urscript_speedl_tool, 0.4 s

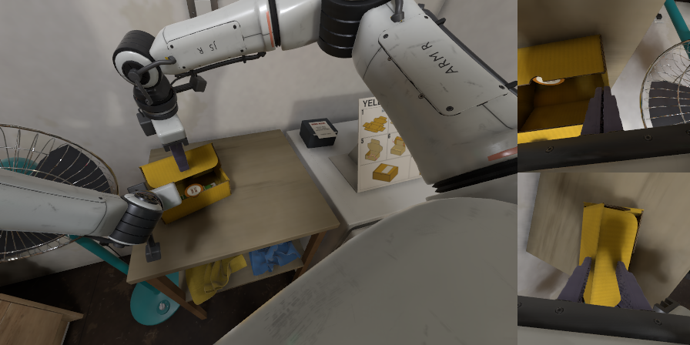R -209 340 381, -13 97 22, 50 25 -83, 45. L -287 418 321, -39 64 66, -86 -1 -51, 2. Base. Head -33 46. Camera 1368, 0 72 70, 100 0 0

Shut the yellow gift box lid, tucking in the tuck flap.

speedl(in_tool([0.002, -0.028, 0.031, 0.25, 0.00, 0.00]), a=5) # right
rq_move(220) # right
speedl(in_tool([0.000, 0.000, 0.000, 0.00, 0.00, 0.00]), a=5) # left
rq_move(255) # left
set_base([0.000, 0.000, 0.000])
set_head([0.00, 0.00])
